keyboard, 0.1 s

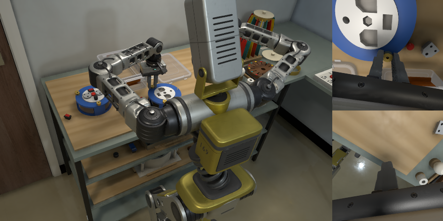R 330 721 1150, 0 100 0, 21 0 98, 0. L -9 801 1074, 0 100 0, -94 0 -34, 18. Base. Camera 1705, 5 66 75, 100 -7 0

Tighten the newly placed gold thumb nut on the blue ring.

L> e11 x17
